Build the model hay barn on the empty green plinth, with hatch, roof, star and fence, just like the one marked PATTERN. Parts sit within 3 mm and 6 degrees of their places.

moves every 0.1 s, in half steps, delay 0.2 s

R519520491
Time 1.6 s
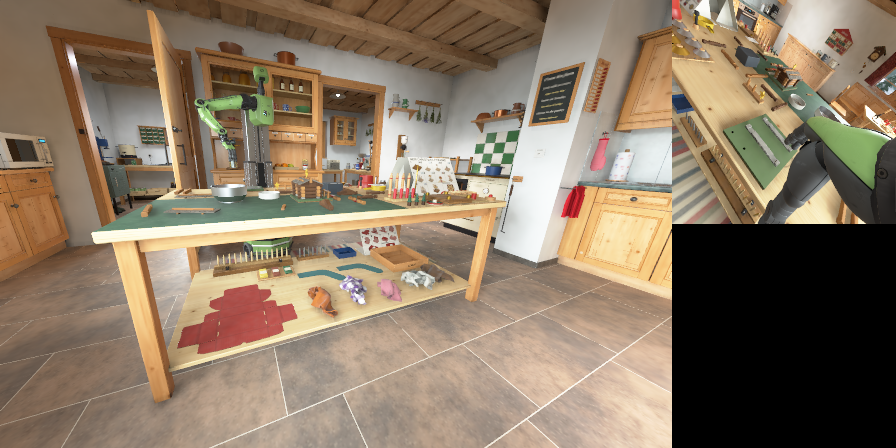C515 R302501699500600500570500429096t515488623i521606624m504606625r487607622e239402731

hold
Ri501500500r500489501
Ri502500500m501500500r500458494
Ri502500500m502500500r502437467
Rm502500500r503449447
Rr502478457
Rr501496479
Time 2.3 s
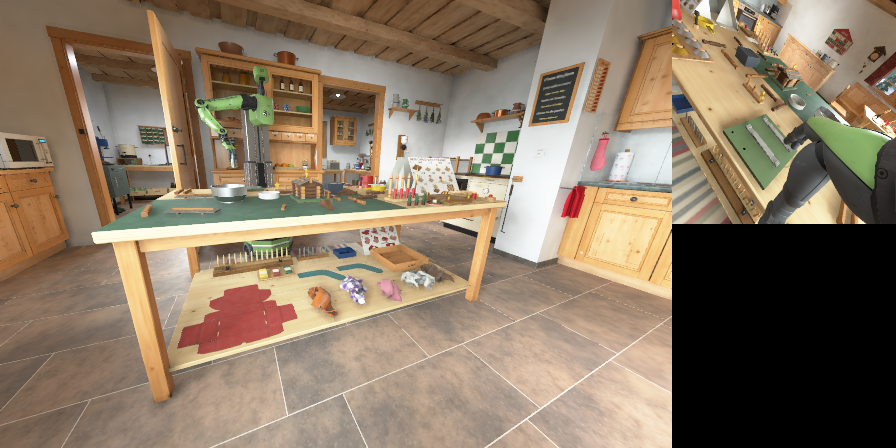C515 R302501699500600500570500429096t515488623i523605624m505606625r488550602e239402731

Rr500499493
Rt500501500i501498501m500499500r500500495
R518522484497502501500t500509501i500488501m500491500
R520520474496504500500t500511501i500486501m500488500
R522518455491506500500t500514501i500489500m500488500
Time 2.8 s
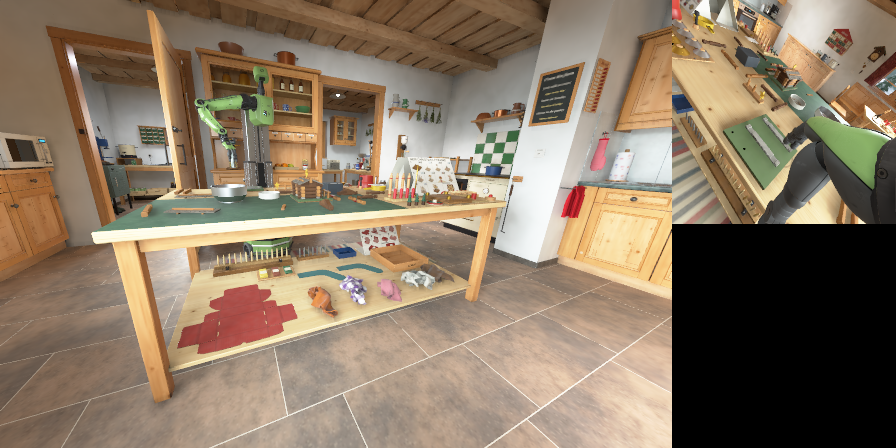C515 R302501698500600499570499429096t515490624i524601626m506604625r490540566e239402732

R525514434484510502500t500512500i500490499m500488500
R527512411479516502500t500513500i500489500m500488500
R530508395475522502500t500506500i500490500m500488500
R534502386475526502500t500506500m500495500
R538498381477528503500t500504500m500496500
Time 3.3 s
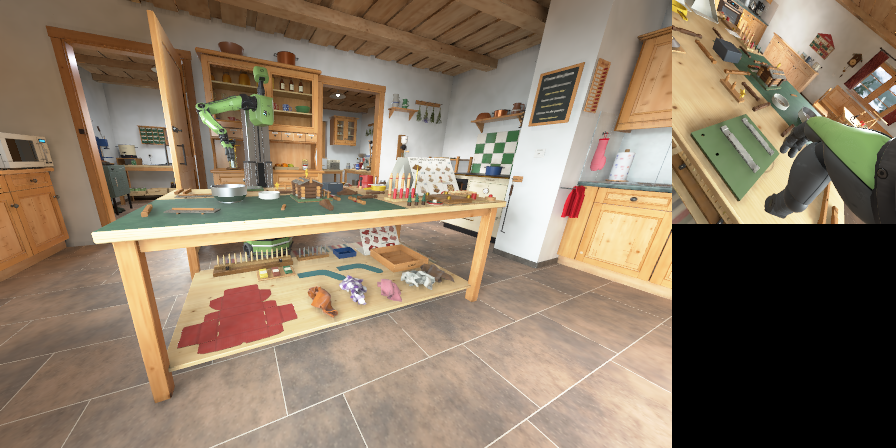C515 R302499683498599484561488422058t515510624i523582625m506583625r490540566e239411736

R541494385481530503500t500504500
R545492395486530502500t500506500i500496500m500495500
R555494411493528501500t500499500i500499500m500499500
R570498428498526499500t500499500i500501500
R586500444503522497500t500499500
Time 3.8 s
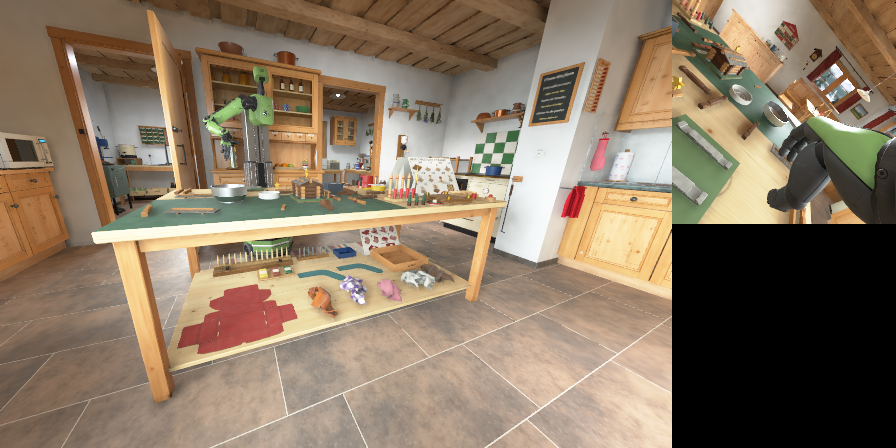C515 R308497662491595471540477411047t515516624i523577625m506578625r490540566e253435741

R598498456508516497500
R604494468511510496500
R608492478511506496500
R610488490511500496500
R610484495511498496500
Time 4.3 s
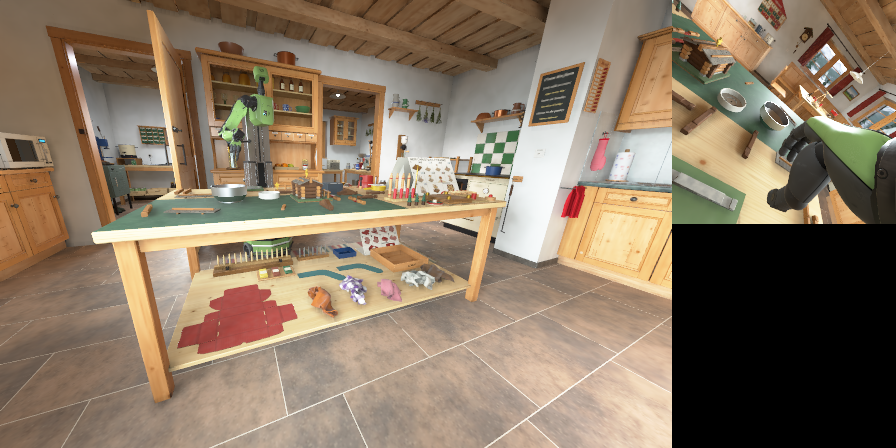C515 R331496654490597478528482406050t515514624i523579625m506579625r490540566e277451739

R610480499511496496500
R612476504511494494500
R612472509511492496500
R610468510511490496500
R608462513509488495500
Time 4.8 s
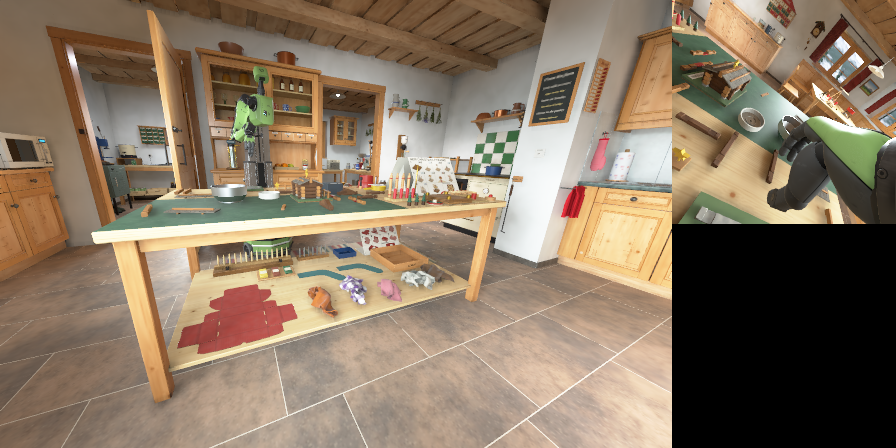C515 R358490654495599489531491405050t515514624i523579625m506579625r490540566e303454734

R605460516508486497500
R596460517508488497500
R583464515506488496500
R565472512505490498500
R547484508
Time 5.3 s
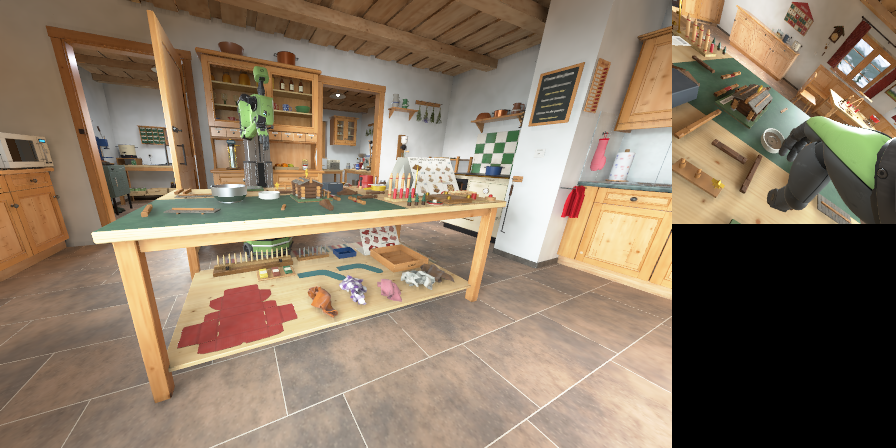C515 R381478657499600496541497409050t515514624i523579625m506579625r490540566e324450731

R531492505503496499500
hold
hold
hold
hold
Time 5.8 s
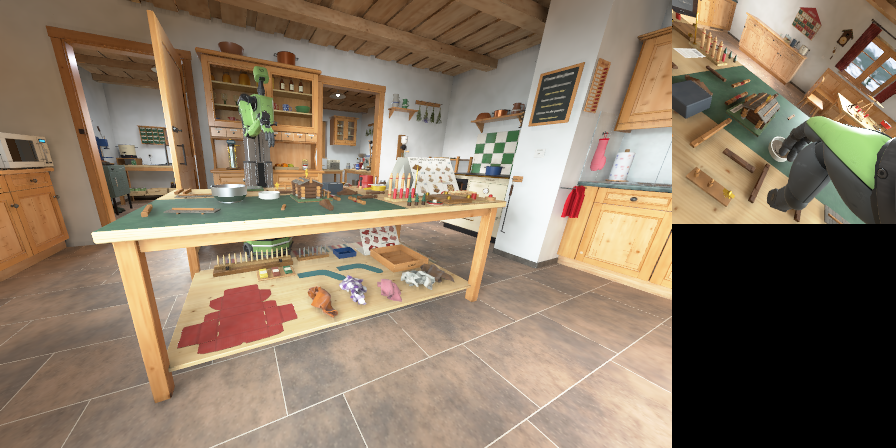C515 R388474659500600498545499411050t515514624i523579625m506579625r490540566e331448730

hold
R512506499
R514508498
R516510498
R514510498
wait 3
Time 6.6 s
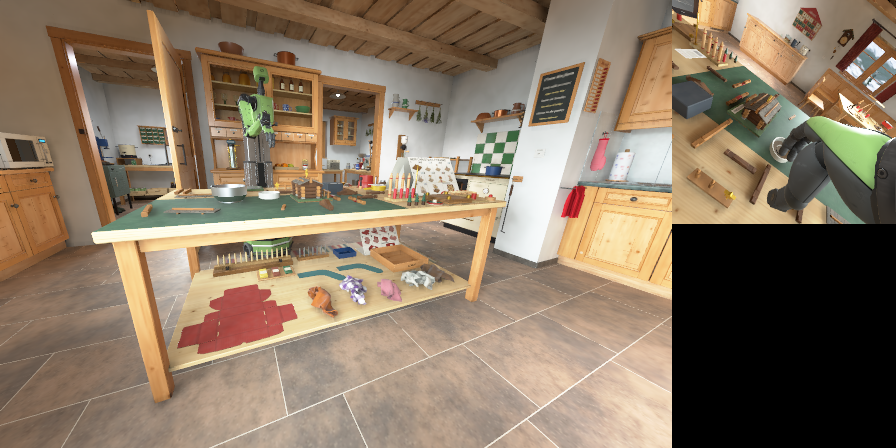C515 R389475659500600499545499411050t515514624i523579625m506579625r490540566e332447730

B501500502
B504500512
B508500528
R515506500500500500500 B513501545
B518501558
R516508498 B521501566
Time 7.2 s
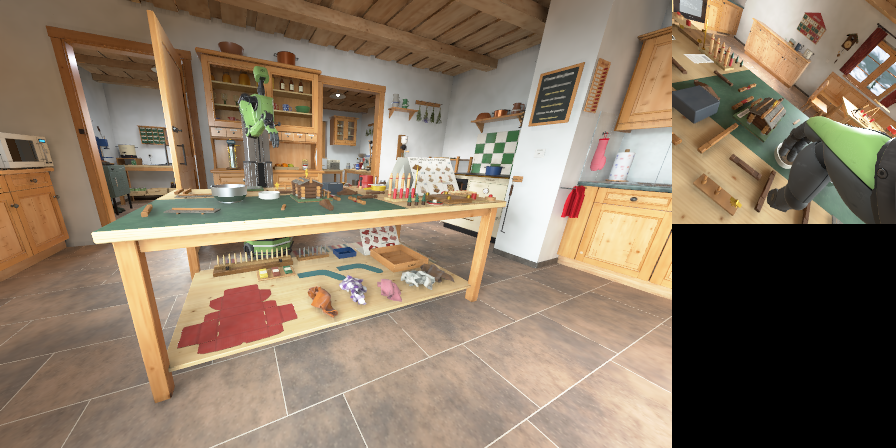C515 R398475661501600498549498413050t515514624i523579625m506579625r490540566e336447729

R513508499 B522501571
B522501573
B522501570
B520501563
B516501552
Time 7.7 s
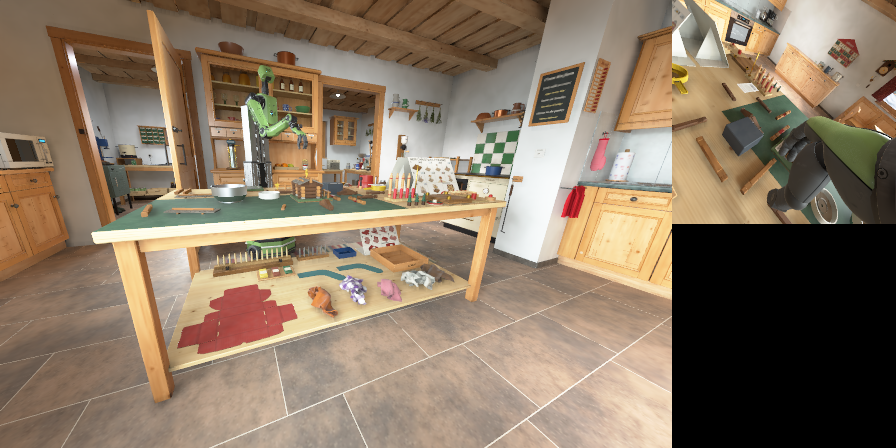C515 R445475677501600499569499428050t515514624i523579625m506579625r490540566e366447728

R508504501 B511500537
B506500520
R501502503 B503500502
B504500485
B507500468
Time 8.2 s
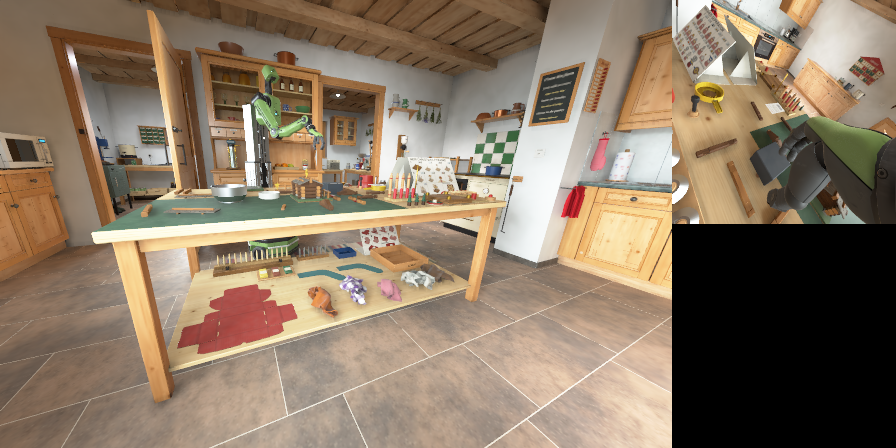C515 R469475691501600499579499438050t515514624i523579625m506579625r490540566e386447731

R511508500 B511499453
R512508499 B514499441
B516499433
R506506501500502500500 B518499428
B518499426
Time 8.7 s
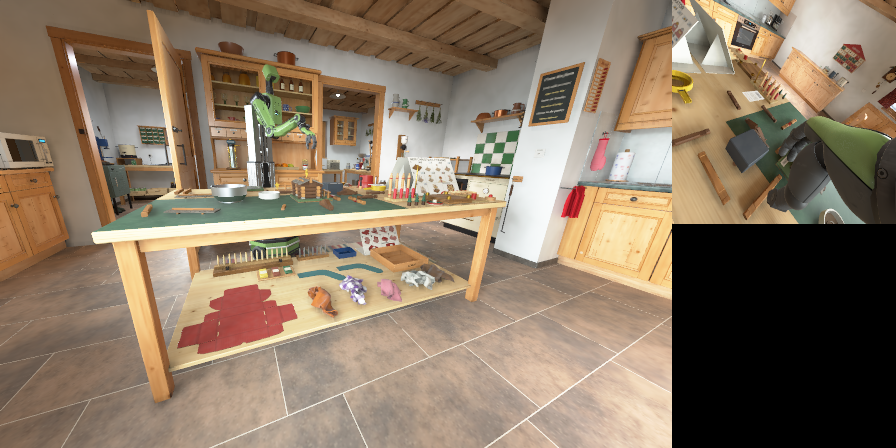C515 R454475671501600498569498427050t515514624i523579625m506579625r490540566e380447725

B517499428
B516499435
B514499444
R511504500 B510500457
B506500473
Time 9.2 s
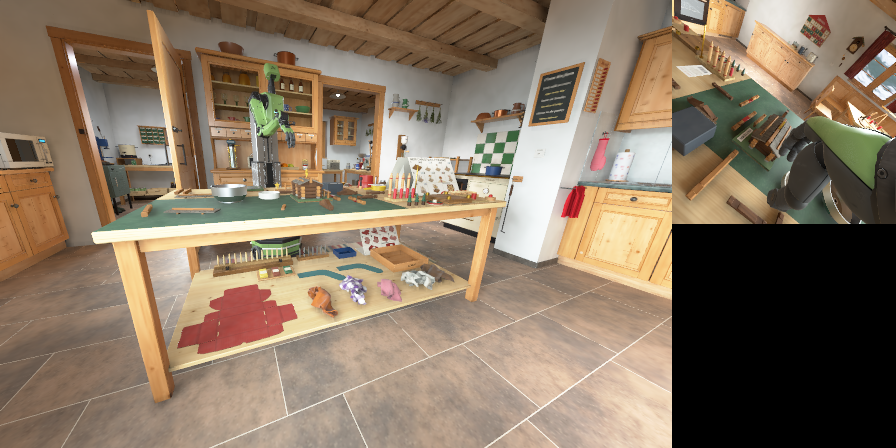C515 R420475642501600498546498411050t515514624i523579625m506579625r490540566e362448712

B504500486
R510504502
hold
R512506497
R510506498499500502500
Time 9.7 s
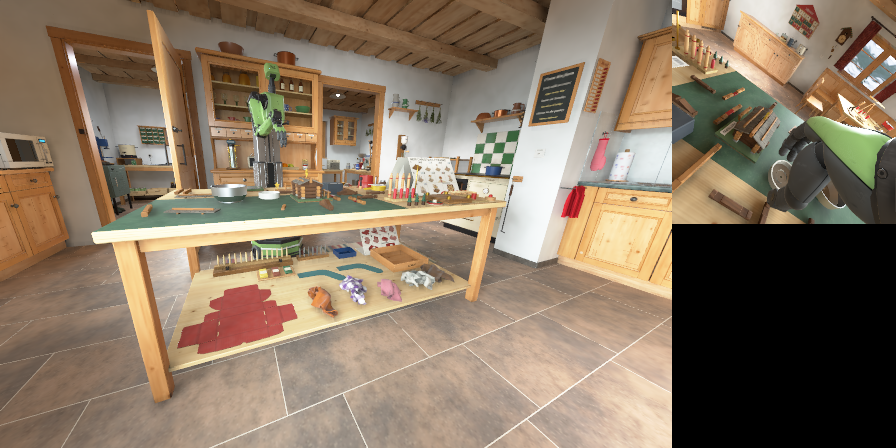C515 R414475638501600498542498409050t515514624i523579625m506579625r490540566e359448711

hold
hold
R512504499500500500500
hold
hold
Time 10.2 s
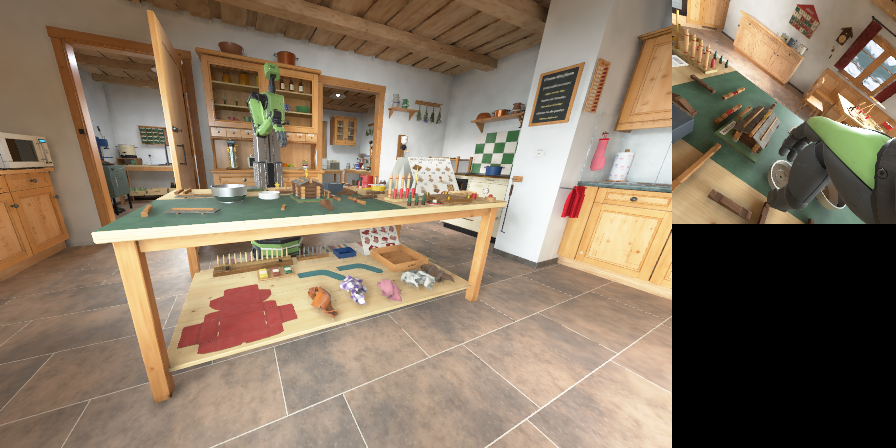C515 R414475638500600498542498409050t515514624i523579625m506579625r490540566e359447711

hold
R509506500
R508512501e485524513
R509524500e485534513
R509534500e485542513
R510540498e485548513
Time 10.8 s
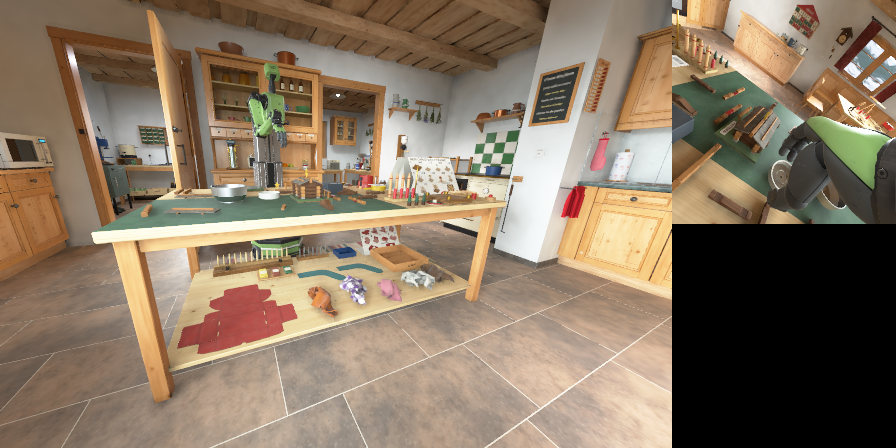C515 R414477638501600498542498409050t515514624i523579625m506579625r490540566e359449711

R510548498e485554513
R510558498e485558515
R509556500e485558515
R509552500e485558513
R509548500e486556511
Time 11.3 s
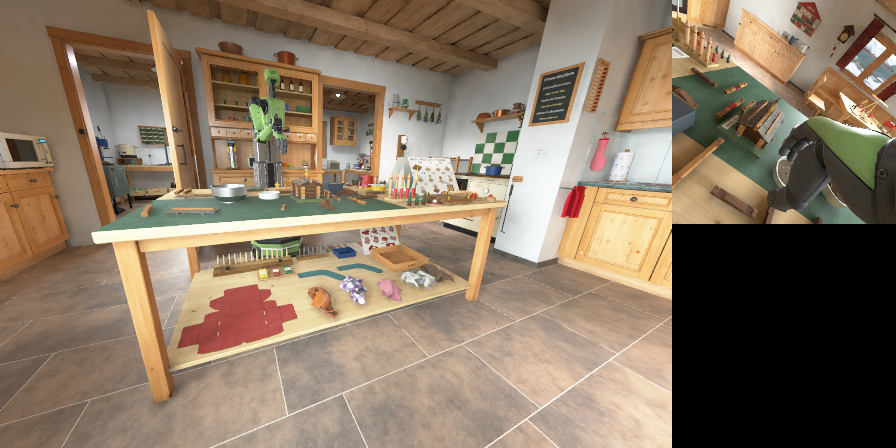C515 R414487638501600499542498409050t515514624i523579625m506579625r490540566e359457711

R510546498e486556511
R510548498e486556511
R510550498e486556511
R509548500e486556511
R509548500e486556511
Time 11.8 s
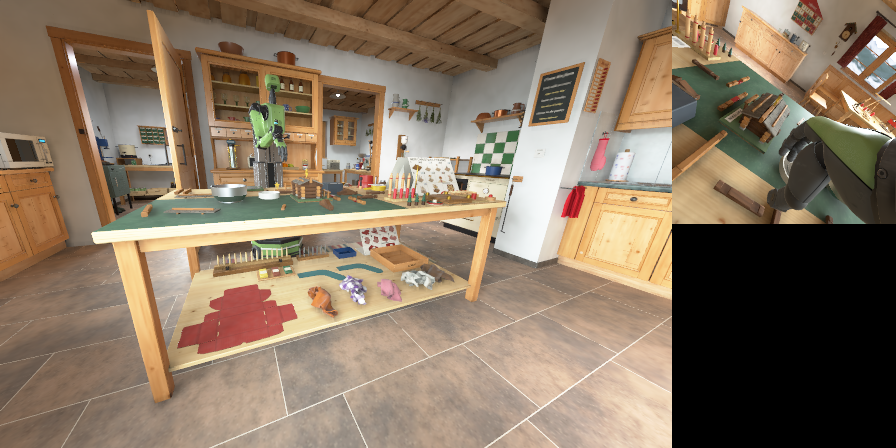C515 R414500638501600499542498409050t515514624i523579625m506579625r490540566e359471711

R509546500e486556511
R509548500e486556511
R509546500e486556511
R509548500e486556511
R510550498e486556511
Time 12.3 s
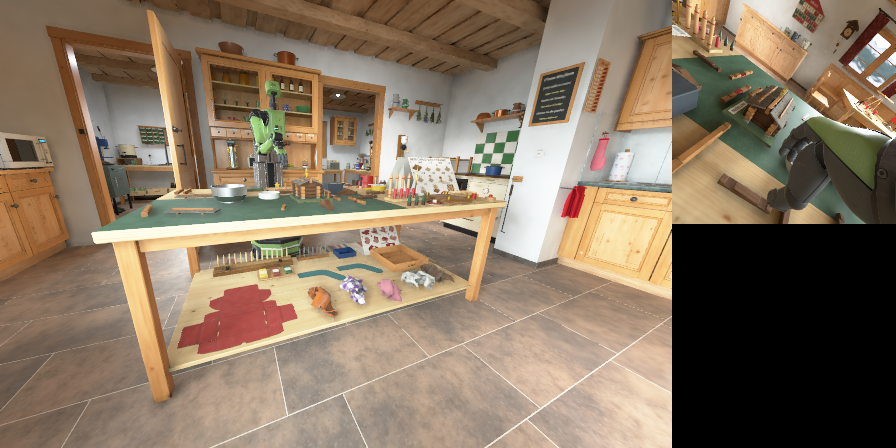C515 R414510638501600499542498409050t515514624i523579625m506579625r490540566e359480711

R510548498e487556509
R507550499e486556511
R507546499e486554511
R507546499e487552509
R509546500e489552510
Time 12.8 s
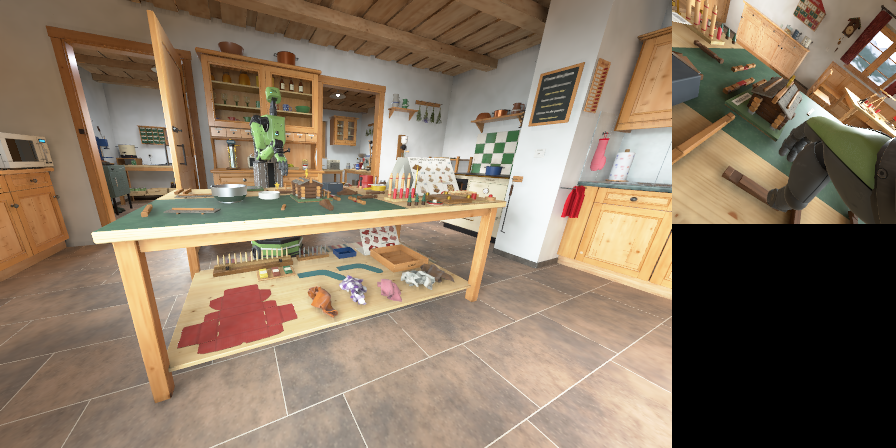C515 R414523638501600499542498409050t515514624i523579625m506579625r490540566e359494711

R509546500e489552510
R509544500e489552510
R507546499e489552510
R507546499e489552510
R507544499e490552508
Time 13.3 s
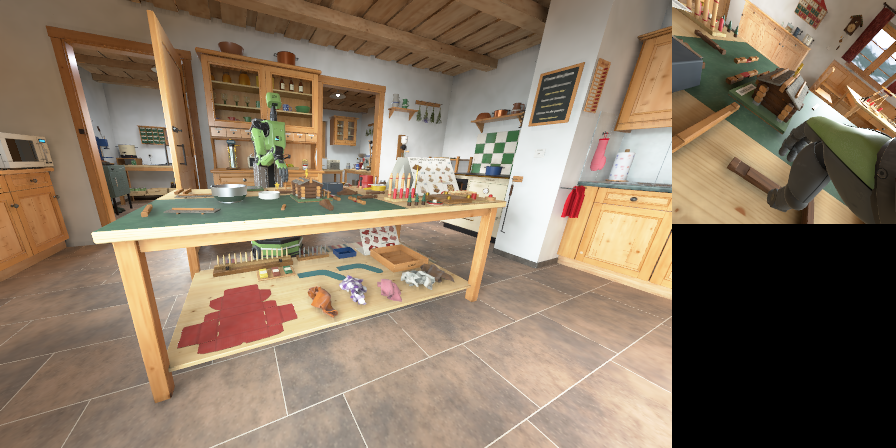C515 R414533638501600499542498409050t515514624i523579625m506579625r490540566e359505711

R509538500e490552507
R507530499e490544507
R507520499e490530508
hold
hold
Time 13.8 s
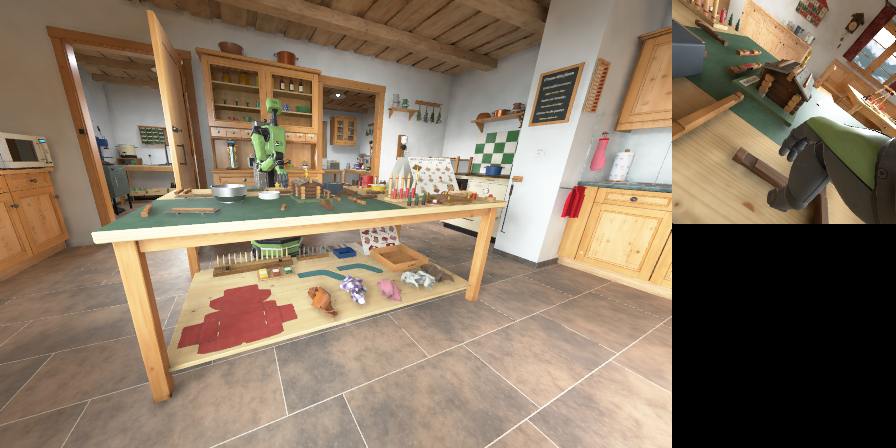C515 R414541638501600498542498409050t515514624i523579625m506579625r490540566e359513711

hold
hold
R513498499
R519484497
R521464492
R519454487501498503500
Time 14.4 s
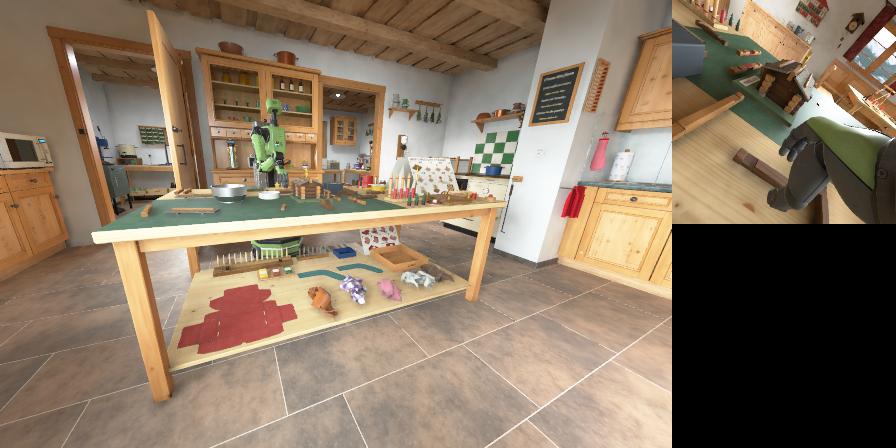C515 R415540638501600499542498409050t515514624i523579625m506579625r490540566e359514711

R517470486
R516496489
R513518495502500501500
R510522498
R507520499
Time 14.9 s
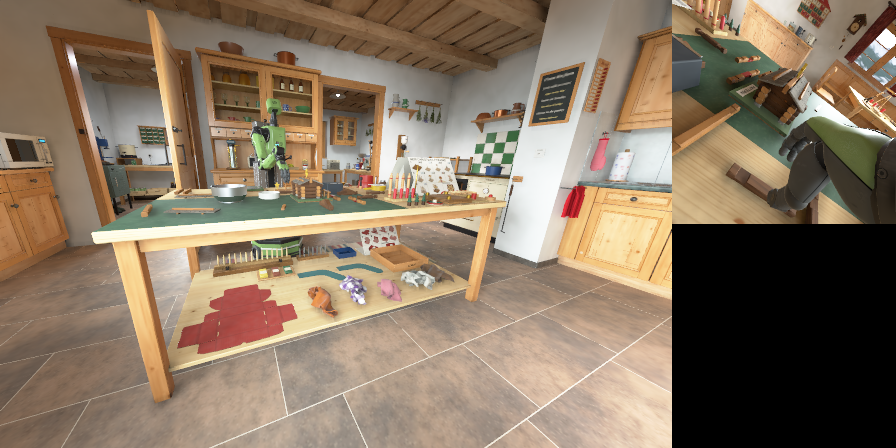C515 R418533635500600499543500410050t515514624i523579625m506579625r490540566e363510707

hold
hold
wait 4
R506516501
R504528502500502500500t500505500i500496500m500496500
R500544504i500495500m500495500
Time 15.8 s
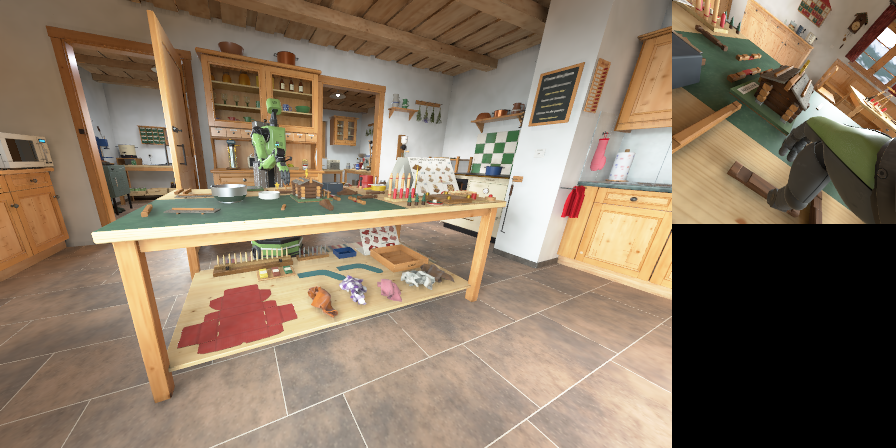C515 R418535635500600500543500410050t515514624i523579625m506579625r490540566e363510708

R498554504501504498500t500505500i500495500m500495500
R501556503t500504500i500495500m500495500
R504548500i500498500m500499500
R509536500t500508499i500496499m500496499r500501498
R509528500t500502500i500499500m500498500r500501500
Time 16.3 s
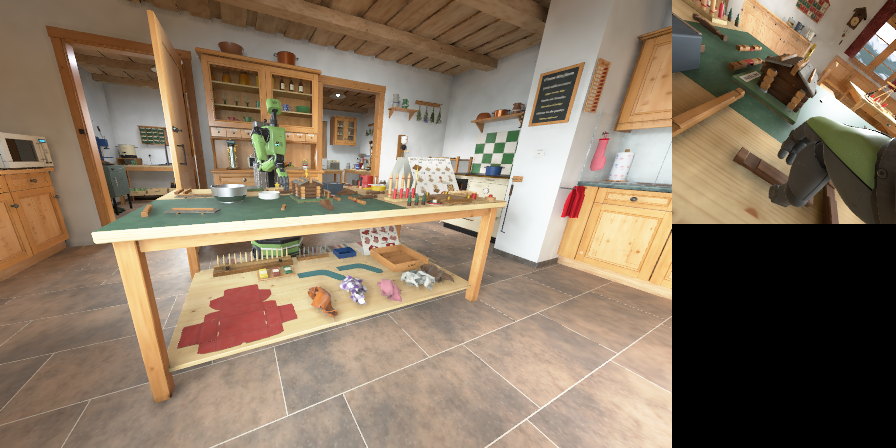C515 R416546636501600500541500409037t515520624i523573625m506572625r490540566e360513710

Rt500506499i500496500m500495499r500500499
R507510499t500497500i500501500m500501500r500500501
Ri500501500
Rt500502500i500496500m500496500r500500501
Rt500503500i500496500m500496500
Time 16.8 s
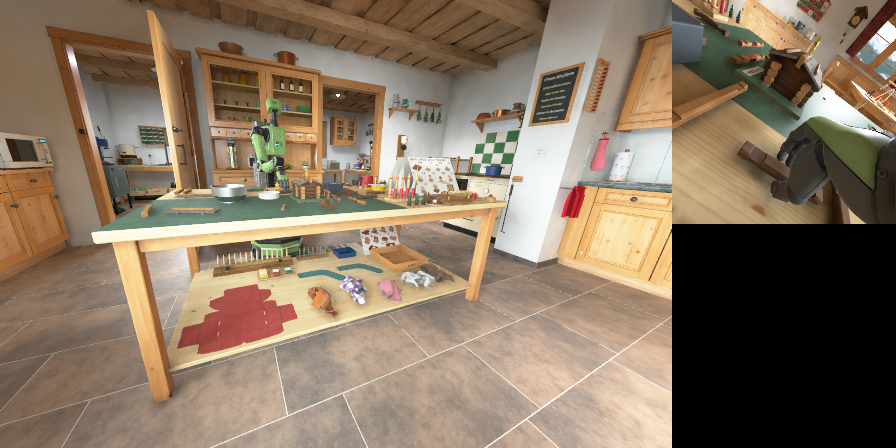C515 R416550636501600500542500409031t515525624i523570625m506570625r490540565e360514711

Rt500504500i500495500m500496500
Rt500503500i500496500m500496500
Rt500503500i500496500
Rt500503500i500495500m500496500
Rt500503500i500495500m500496500
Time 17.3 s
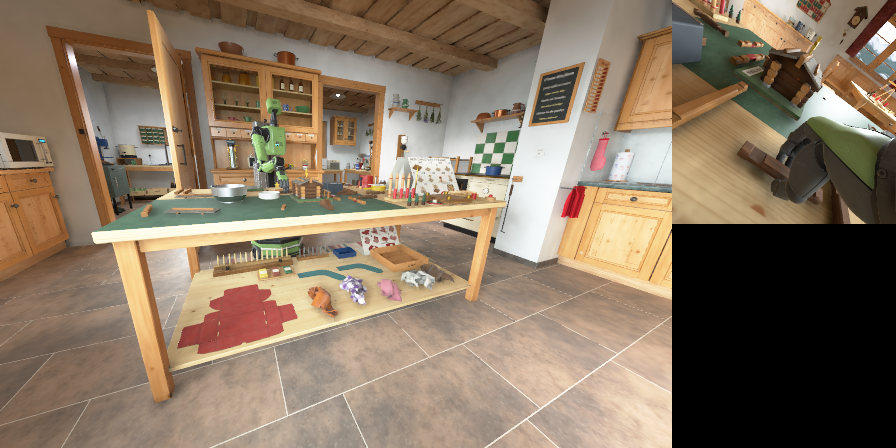C515 R416550636501600500542500409022t515528624i523565625m506565625r490540566e360514711

Rt500503500i500495500m500496500
Rt499500500i500499500m501500500
Rt500506499i499498499m500499499r500500499
Rt501513497i499495498m500496498r500500497
Rt502516495i499493497m499494497
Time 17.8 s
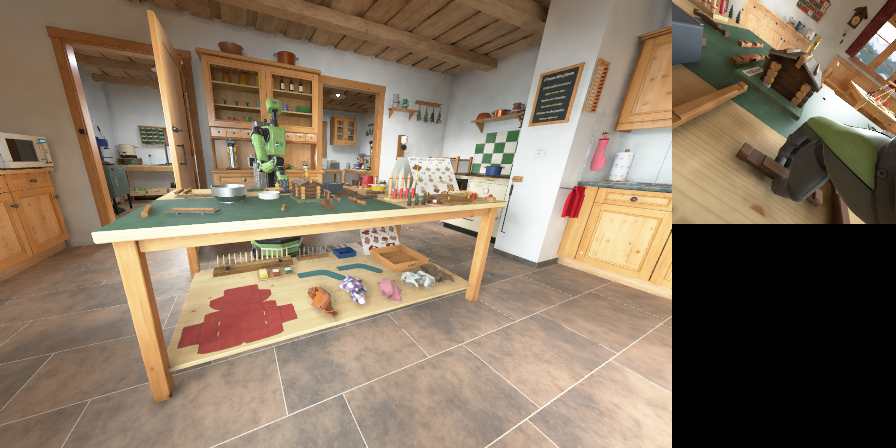C515 R416550636501600500541500409018t515528624i524561626m506562625r490540566e360514711

Rm500493497r500500497
Rt502515495i499491497m500492497r500500497
hold
Rr500500497
Rt501515496r500501497
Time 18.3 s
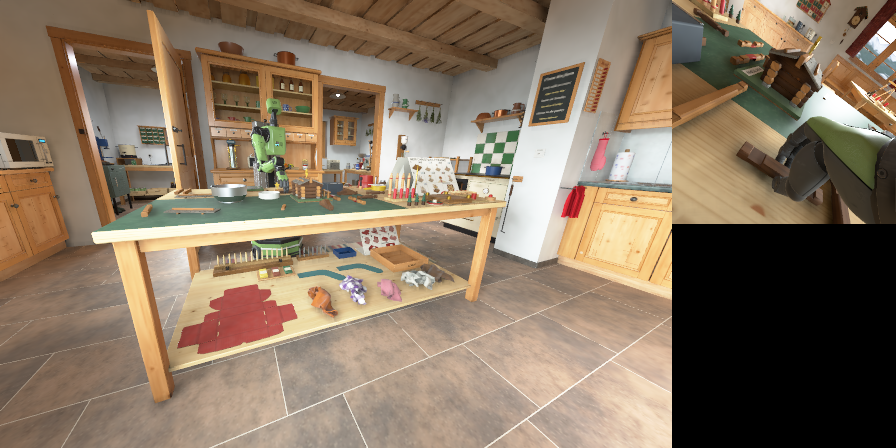C515 R416550636501600500541500409015t516531624i524561625m507561625r490541561e360514711

R509500500
R513492501500500500500r500501498
R513480501
R511466500r500501498
R498454486497502503500
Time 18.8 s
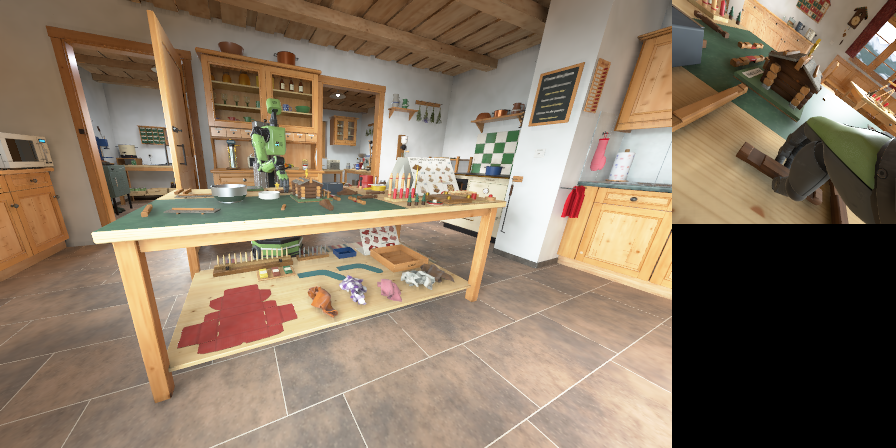C515 R417548637501600500542500409015t515530624i524560625m507561625r490542557e360513711

R476450465490504502500
R457456445484508502500
R443468433479510502500
R436476427476510500500
R431480429475510502500
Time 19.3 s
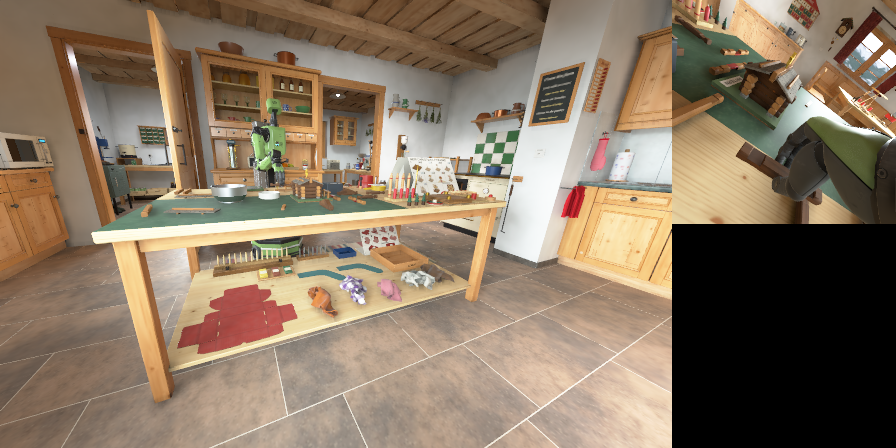C515 R407535626500599490537491408015t515530624i524560625m507561625r490543556e355511706

R427482432475510502500
R424486435474508504500
R420490440474508504500t502516495r500501500
R416490443474506504500
R414490446473506506500
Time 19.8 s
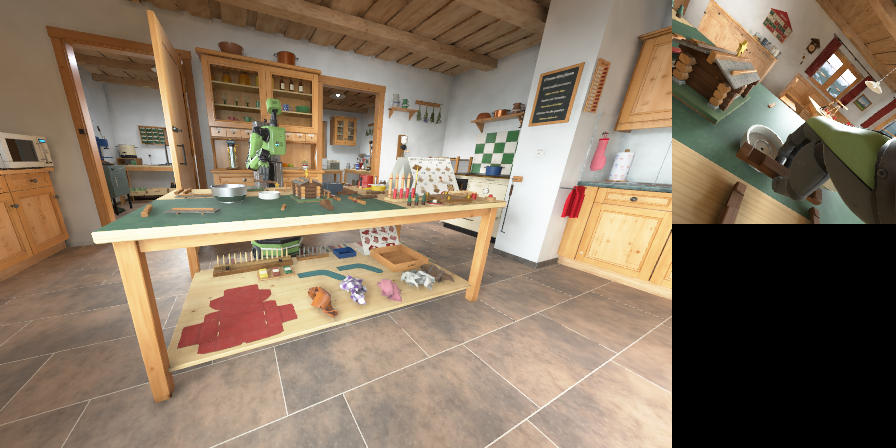C515 R387530610497595470531473409015t515530624i524560625m507561625r490543556e342510701

R411488449475504506500
R419488457478502505500
R435488469480500504500
R449490477485500504500
R454490480487500505500
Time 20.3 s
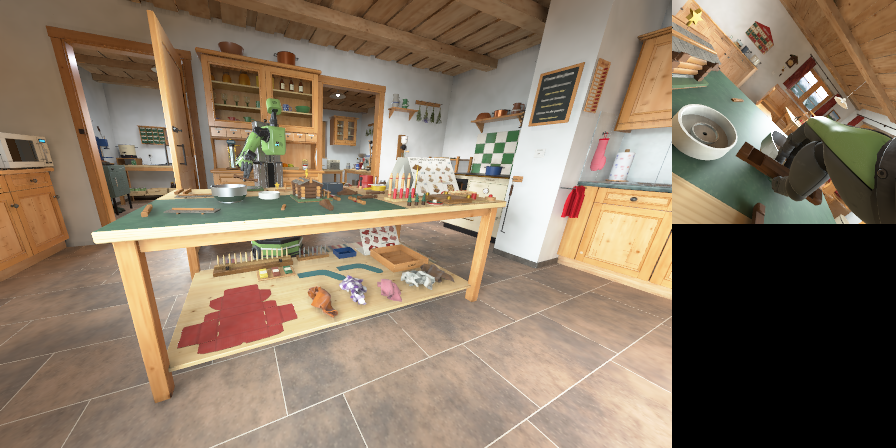C515 R364524597492587451530455416015t515530624i524560625m507561625r490543556e323507699

R453488477487498505500
R453486477485496504500
R453480479485496504500
R451478478487496505500
R444466473483492508500
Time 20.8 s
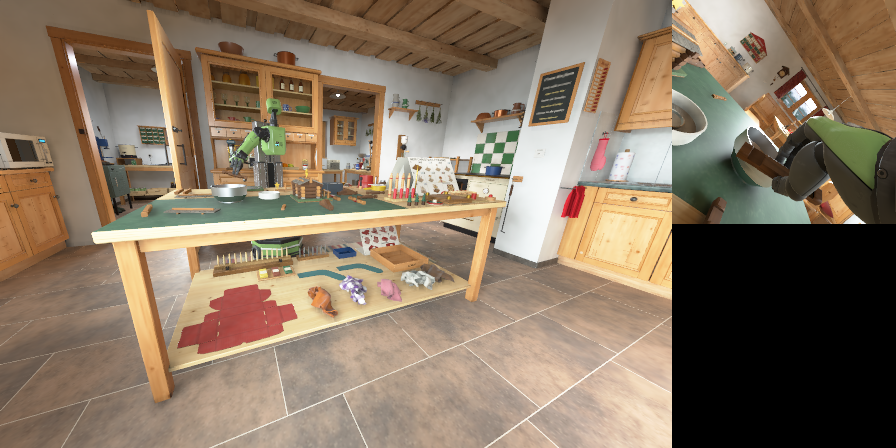C515 R351519592491579440534446423015t516530624i524560625m507561625r490543556e311503699

R432448465478486510500
R430436464475478513500
R440430467476474514500
R462430472480472515500t503516495i498492498
R479434478484468517500
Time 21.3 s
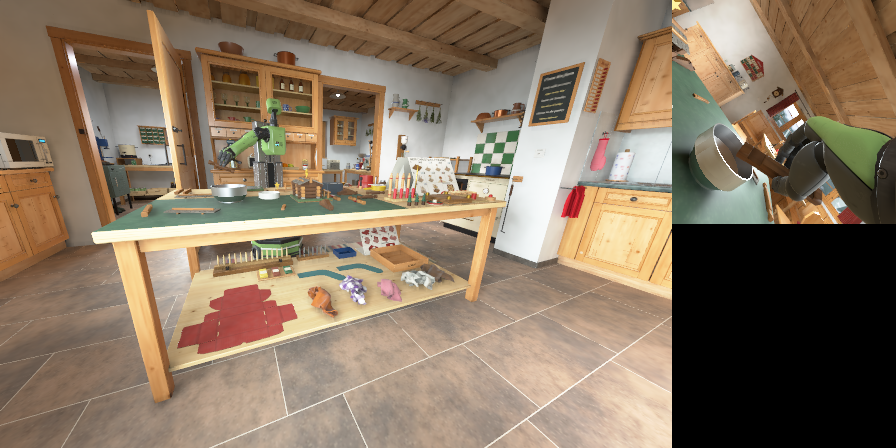C515 R333505586494564424550436442015t516530624i524560625m507561625r490543556e291488699

R494440484488466517500
R506444487493466516500
R515452491497466516500
R524458495500466515500
R531464499502466516500
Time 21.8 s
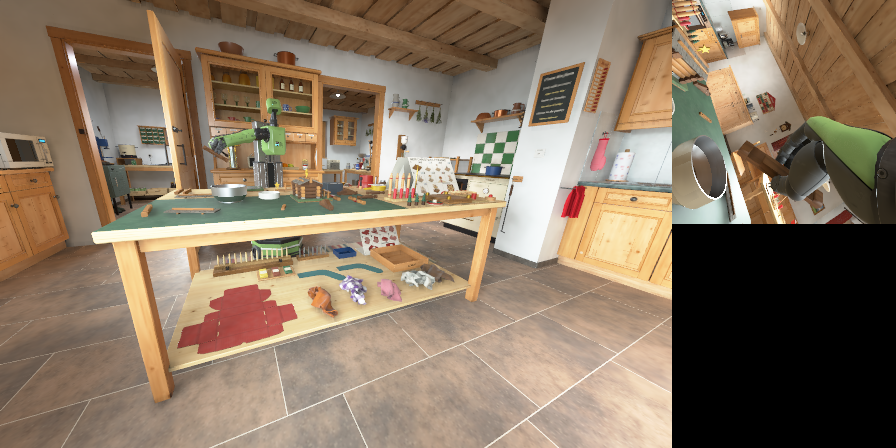C515 R330488589510557418573440467015t517531624i523561626m507560625r490543556e280467698

R537472501505466518500
R540478505508466517500
R542482508510466517500
R543486511512466518500
R545490512513468519500
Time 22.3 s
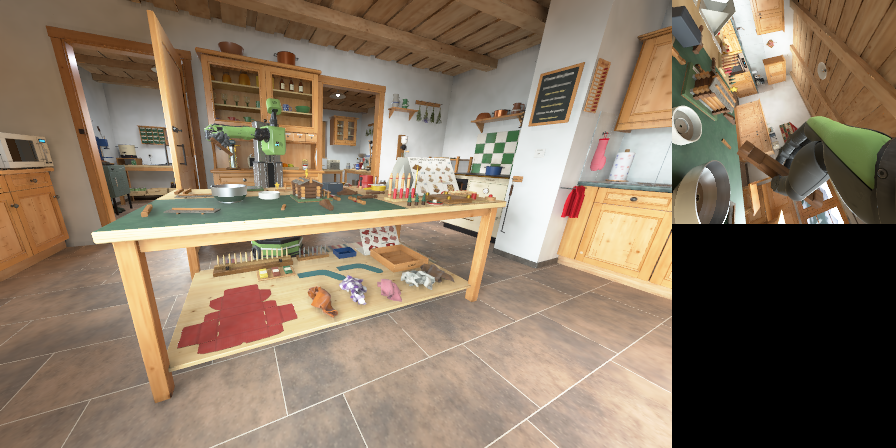C515 R337479597525563426588453490015t517531624i523561626m507560625r490543556e279447696

R544496513516470518500
R545498516516470518500
R545502518518470519500t500516495m499494498
R546504520520470520500
R545506522520472520500
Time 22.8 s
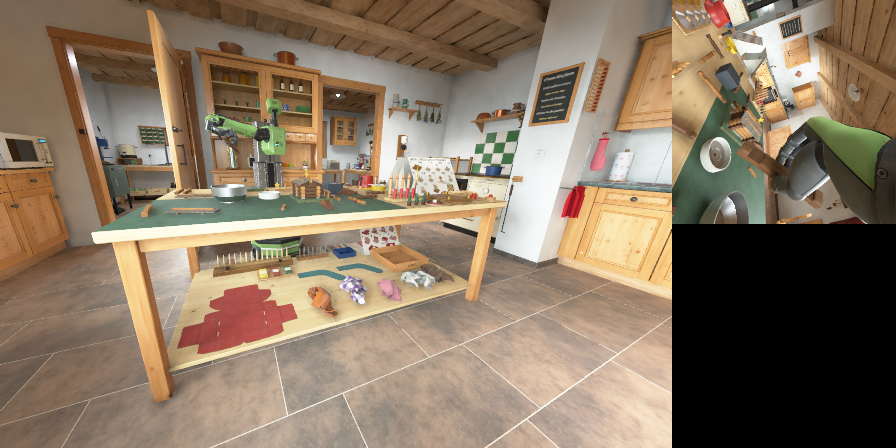C515 R346477607531575442594467509015t517531624i523561626m507560625r490543556e284433693

R543508521521474521500
R540510522521476521500
R539512522523476521500
R536512523525478522500
R534514522525478522500
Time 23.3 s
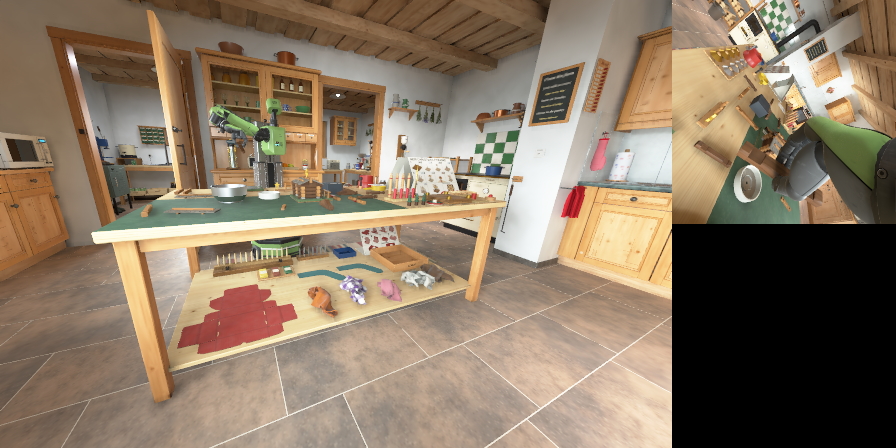C515 R354478622526590466594483528015t516531624i523561626m506561625r490543556e297419689

R531514523525480522500
R528514521527482523500
R524514515525486522500
R522514510524488520500
R521512503519492515500
